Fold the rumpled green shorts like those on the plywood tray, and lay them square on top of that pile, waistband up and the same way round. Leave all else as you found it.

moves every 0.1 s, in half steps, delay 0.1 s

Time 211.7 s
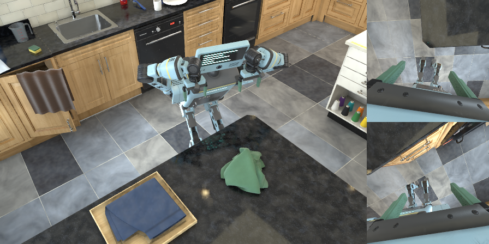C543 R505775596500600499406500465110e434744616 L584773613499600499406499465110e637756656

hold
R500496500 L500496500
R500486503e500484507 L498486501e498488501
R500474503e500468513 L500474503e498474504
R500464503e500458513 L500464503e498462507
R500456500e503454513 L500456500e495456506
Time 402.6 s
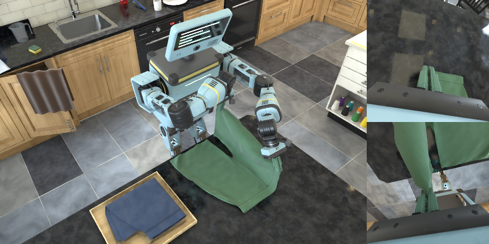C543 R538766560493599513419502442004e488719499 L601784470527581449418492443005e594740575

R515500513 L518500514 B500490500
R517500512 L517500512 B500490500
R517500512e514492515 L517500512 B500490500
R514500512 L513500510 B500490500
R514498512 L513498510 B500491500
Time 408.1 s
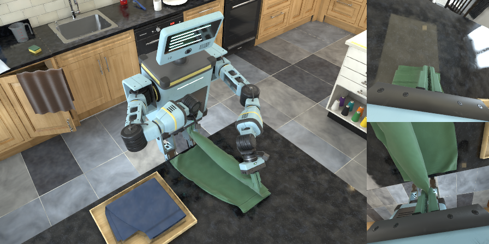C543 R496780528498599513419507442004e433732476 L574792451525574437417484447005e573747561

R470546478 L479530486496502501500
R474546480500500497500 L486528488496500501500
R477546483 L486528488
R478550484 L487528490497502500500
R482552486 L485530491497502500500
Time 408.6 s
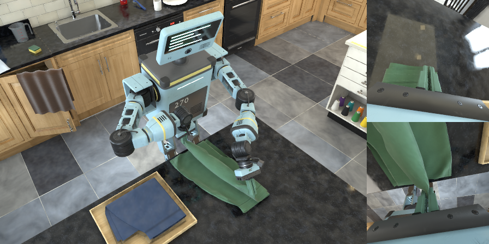C543 R488792523500599514419508442004e421741477 L569800447525572435416482448005e567752559

R484552489502502499500 L490532493
R485548491500502497500e474518505 L492528493
R490540493e482512503 L494524495
R494528495 L498518497498500501500
R499514498 L499506498
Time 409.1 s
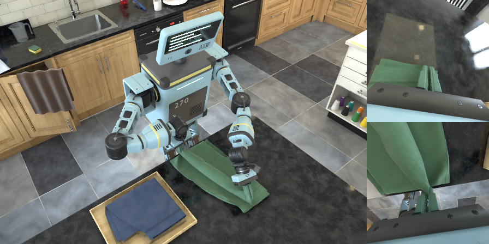C543 R484805520501599514419509442004e415746478 L566808446525571434416482449005e563756557

hold
hold
hold
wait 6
R499502498498500504500 L500502500
R499502498495498506500 L499502498
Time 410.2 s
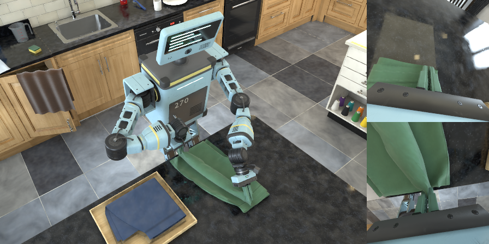C543 R484806520501599514419509442004e415746478 L566808446525571434416481449005e563756558

R500504500492498509500 L499504498
R500504500490500513500 L499504498
R501506502488500517500 L500506500
R501508502488498517500 L500506500
R501508502488498514500 L501506502
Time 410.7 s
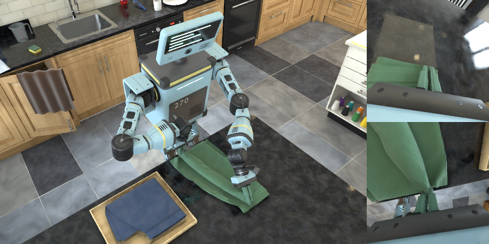C543 R484807520490599506419496442004e424746477 L566809445525571434416481449005e562757557

R504508502490500513500 L501506502
R506510505493500510500 L501506502
R508510507 L504508502
R508510507498500504500 L506506505
R508510507496500505500 L506506505
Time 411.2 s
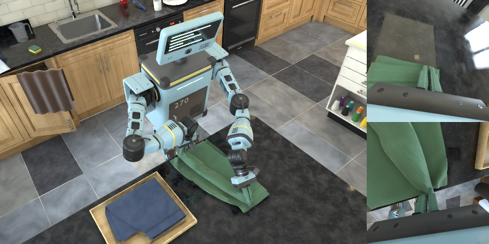C543 R485810521480598499420483442004e435747476 L566811446525571434416481449005e562758558

R508508507 L505506504
R506506505497498502500 L504504502
hold
R502502499500500500500
hold
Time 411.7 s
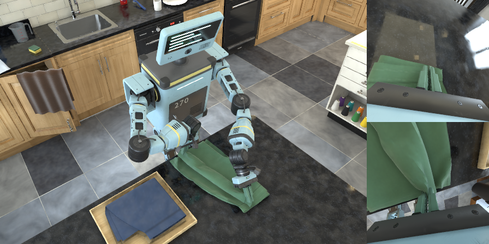C543 R487812522477597496422479442004e440748476 L567812447524571434416481449005e564758558

R500500500
hold
R500500500500500500540 L500502500500500500540
R495498496500500500540 L496502498500500500540
R488498491500500500540 L491500495500500500540
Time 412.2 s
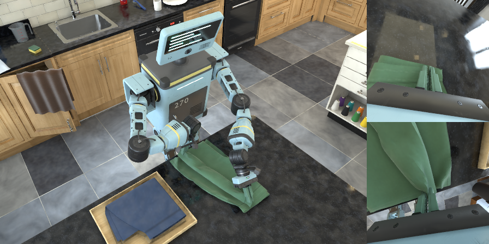C543 R487812522477597496421479442017e439748476 L568812447525571434416481449020e564758558

R487498490500500500540 L487498490500500500533
R487498490500500500531 L487500490
R487498490 L488502491
R488498491 L490500493
R492498496
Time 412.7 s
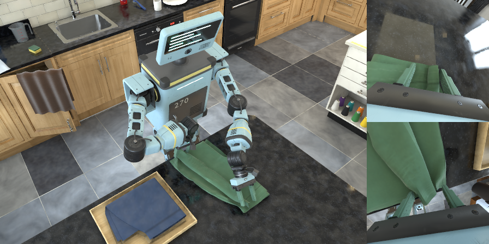C543 R483811519477597496421480442070e434748476 L565812444525571434416481449060e558758556

L497500500
R500500500
hold
hold
hold
R498500497498500501500 L494498499497502500500
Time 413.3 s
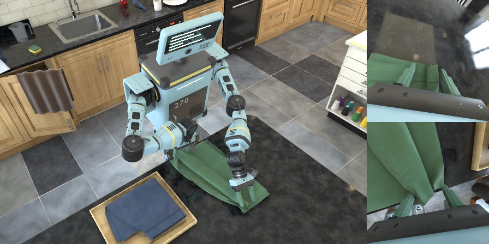C543 R483811519477597496421479442070e434748476 L564812444525571434416481449060e557758556

R494502492 L488498501494502502500
R491504489498500504500 L482496503492502506500
R487504487496500505500 L477496503490504507500
R483504485496500505500 L473496501489506506500
R479502483496500505500 L472496496489504506500
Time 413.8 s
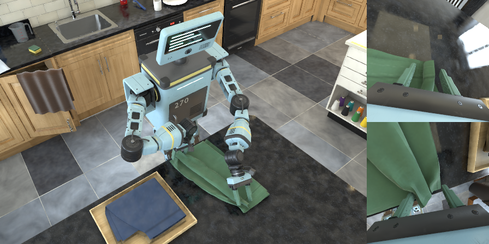C543 R480812516474596494422475442070e432748476 L559811445520566428416474453060e564759558

R478500481496500505500 L474498492492504506500
R478498481496500505500 L474498490494502505500
R478498481496500505500 L476498488495502504500
R478498481 L475498487494502505500
R478498481498498504500e478488501 L477500487492502503500
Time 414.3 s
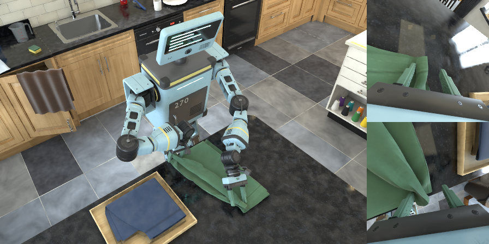C543 R474812512470595491423471443070e427747476 L553811442515563424416468457060e562760558

R478498481496500505500 L477500487494502502500
R478498481496500505500 L477498487495502504500
R479498483495500504500 L479498489495502504500
R481494485497500502500 L480496490
R482490486 L484494492498502501500
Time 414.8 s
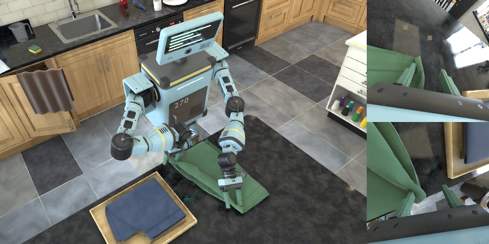C543 R469811507467594488424466444070e422745477 L547810439512559420416463460060e557761557

R483486488 L487490493498500501500
R484484489 L487488493
R488486491 L491488495
R492490493 L496492495
hold
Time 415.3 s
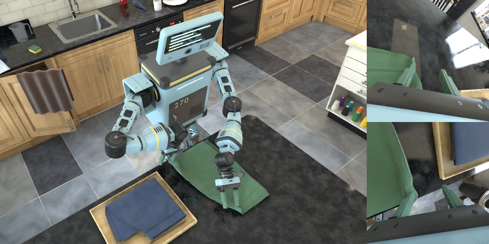C543 R464807504467594488425466444070e415743478 L544808437512559420416463460060e552760555

R500498500
hold
hold
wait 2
R502490496499504498500 L501490512504498505510
R507476492499510496500 L504478525509494511500
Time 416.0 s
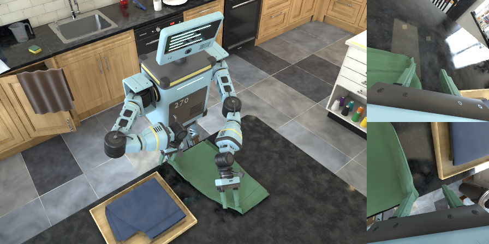C543 R465806503467594488424466445070e414742478 L543807438511560420417462459061e554759556

R511464489498516491500 L508464537512490516500
R515458486497520490500 L507460545516488521500
R519460485497524490500 L509460551518486524500
R522466483497526490500 L509466554518484527500
R524476482499528488500 L510474558517480525500
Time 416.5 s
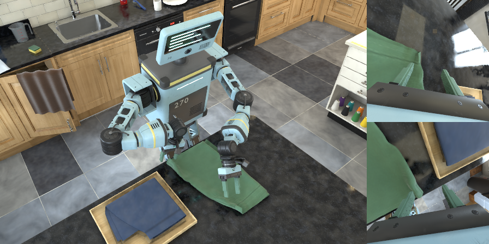C543 R469796500474596492412473461070e411738479 L546797450508572431431453444070e570753560

R525480480499530488500 L510478558517476522500
R527484482500530490500e503488500 L510480558517476522500
R529486482500530490500 L511482560517476522500
R532488483500530490500 L511486560517474522500
R534488482500530490500 L509486561517474522500
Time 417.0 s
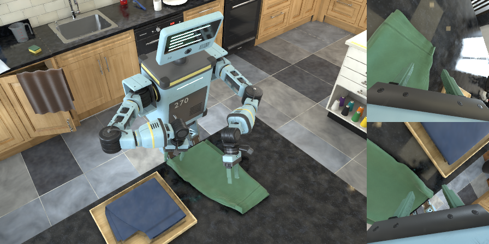C543 R476792495481598498403481485070e411736479 L548792464506581442453451426070e579750565

R534488482500530490500 L507488558517476522500
R535490483500530490500 L507488558519476521500e526504520
R535492483500530490500 L504492558519476521500
R532494483500530490500 L502494554516476521500
R532496483499530488500 L499494551516476521500
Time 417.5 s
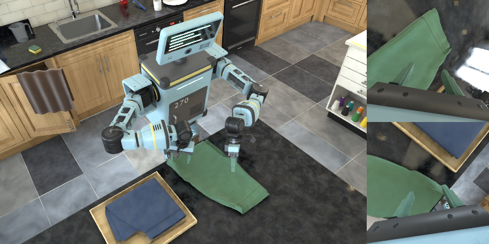C543 R485789490490600502401490514070e414735478 L550789480500590457482457411070e587750570

R532498486499530488500 L495496549517474522500
R530500487501530492500 L493500546517474519500
R529500485504532492500 L493502543517472515500
R529502488504532492500e509498498 L493502540515470513500
R527504489505532494500e509498498 L492504539515470513500
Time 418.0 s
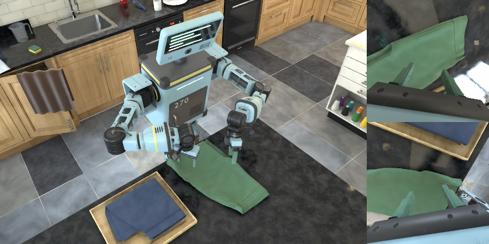C543 R493789486500600505409498542070e417736478 L548789493493595469512470405070e591751574

R527504489507532492500 L491506540517470512500
R527506489507532492500 L491506537517470512500
R525508490507532492500 L490506536517470512500
R527508492505532494500 L491508535516470511500
R525508490505530494500 L492510532516472511500
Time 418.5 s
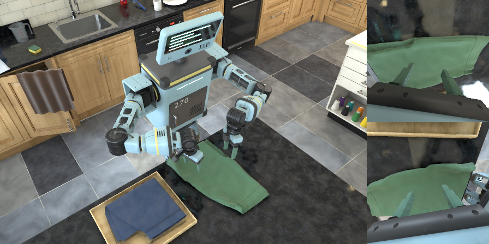C543 R501791483509599510428500569070e419737477 L545790504489598482544489411070e593754577

R524508492505528494500 L492512529515476509500
R518508494505524496500 L493510523512480509500
R512506496503516498500 L494506515508484507500
R506504498502508496500 L496504508
hold
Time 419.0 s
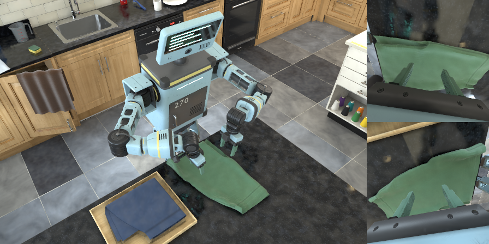C543 R505792482515598511441500581070e421739477 L544793509485598489558500419070e594756578

R500500500500500500500
hold
R500502500
R500508500 L501508502
R501518502 L501518502
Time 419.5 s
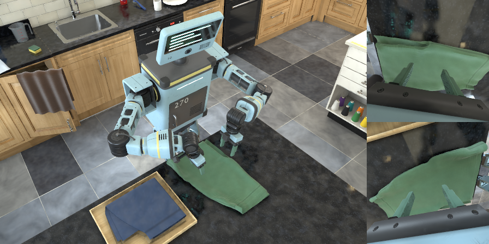C543 R505793482515598511442500581070e421739477 L544793509485598489558500419070e594757579

R504528502 L504528502
R504536502 L506536501
R504542502 L507542502
R505544504e507512500 L506544505
R507544502 L505544504
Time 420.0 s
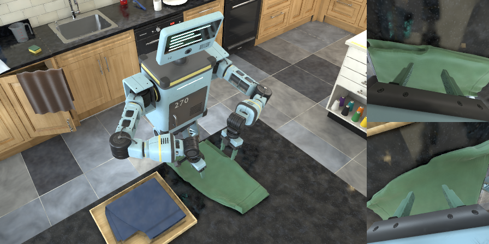C543 R506802482515598511442500581070e421743477 L545802510485598489558500419070e595761580

R506544501 L507546502
R504544502 L507544502
R504538502 L504538502
R504532502 L504530502
R503522500 L504522502
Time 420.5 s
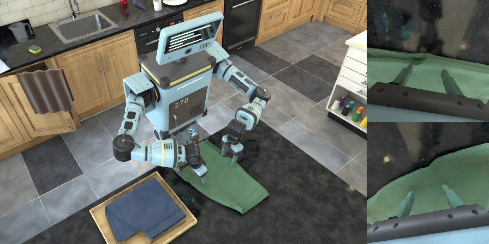C543 R508814483515598511442500581070e424748477 L547814510485598489558500419070e595767583

R501512502 L503512500
hold
R500500500 L500500500
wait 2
R500502500 L500502500
R500506500 L500504500
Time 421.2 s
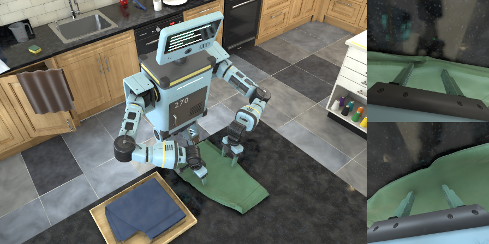C543 R508815483515598511442500581070e424748477 L547816511485598489558500419070e595768584

L500504500
hold
hold
R500502500 L500504500
R500504500 L500506500
R500504500
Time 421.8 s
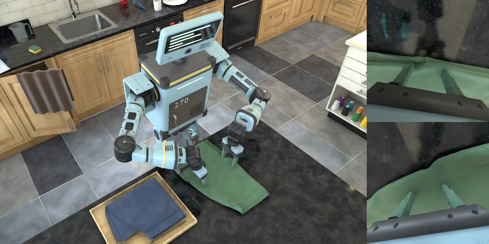C543 R508816483515598511442500581070e424749477 L547816511485598489558500419070e595768584

R500502500
hold
hold
R500504500 L500504500
R500506500 L500506500
hold
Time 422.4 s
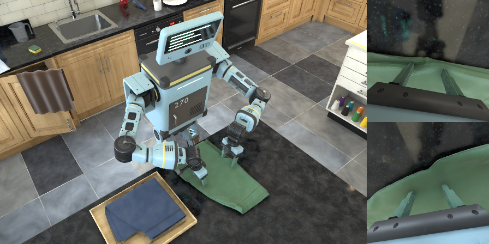C543 R508817483515598511442500581070e425749477 L547817511485598489558500419070e595768584

hold
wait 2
R500504500 L500504500
R500506500 L500506500
hold
hold
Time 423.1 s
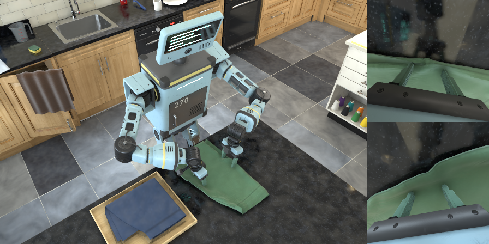C543 R508818483515598511442500581070e425750477 L547818511485598489558499419070e594769584

hold
R500506500 L500506500
R500508500 L500508500
hold
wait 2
R500506500501500502490 L500506500501500502490
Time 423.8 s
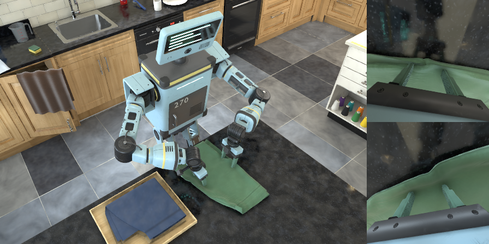C543 R508818483516598511442500581070e425750477 L547818511485598488558499419070e594769584

R500506500501500502490 L500506500501500502490
R500506500500500500490 L500506500503500500490
R499506498500500500490 L500506500503500500490
R499506498501500502490
R500506500501500502490 L500506503
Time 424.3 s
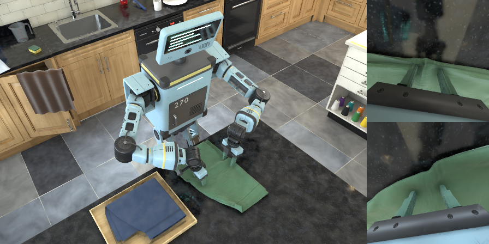C543 R508818483515598511442500581057e425750477 L547818510485598489558500419050e594769584

hold
hold
hold
L498506501501500502503
R500506500502500499503
hold
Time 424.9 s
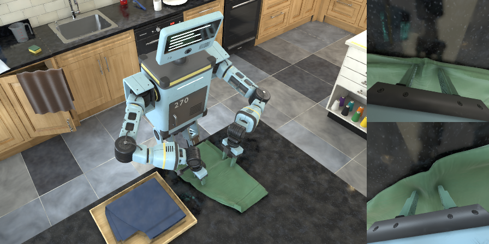C543 R508818483516598511442500581053e425750477 L547818511485598488558499419053e594769584

R500506500500500500497 L500506500502500499497
hold
L501506502501500502500
hold
hold
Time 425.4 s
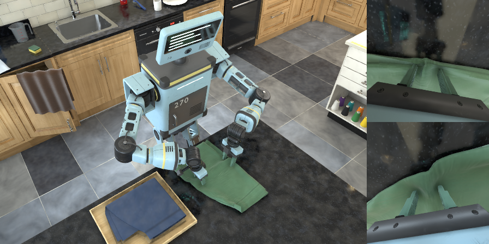C543 R508818483516598511442500581051e425750477 L547818510485598488558499419051e594769584

hold
R499506498501500502490 L498506501503500500490
R498506501501500502490 L498506501503500500490
R500506500500500500490 L500506500503500500490
L501506502501500502492
hold
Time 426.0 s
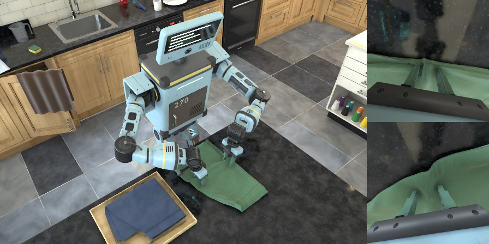C543 R508818483516598511442500581050e425750477 L547818510485598489558500419041e594769584

hold
R499506498501500502491
L498506501
R498506501500500500500
R498506501
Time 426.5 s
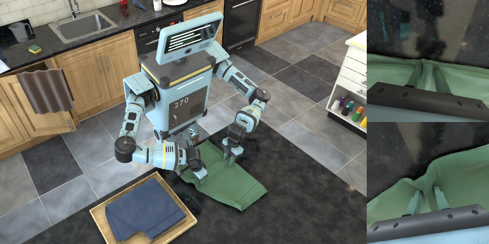C543 R508818483515598511442500581032e425750477 L547818510484598488558499419033e595769584

hold
R500506500501500502503
hold
R499506498500500500500
hold
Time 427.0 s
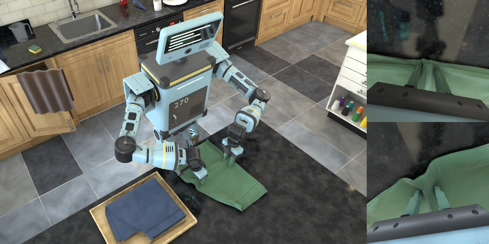C543 R508818483515598511442500581035e425750477 L547818510485598488558499419033e595769584

hold
hold
R500506500500500500490 L500506500503500500490
R500506500500500500490 L500506500503500500490
R499506498501500502490 L498506501500500500490
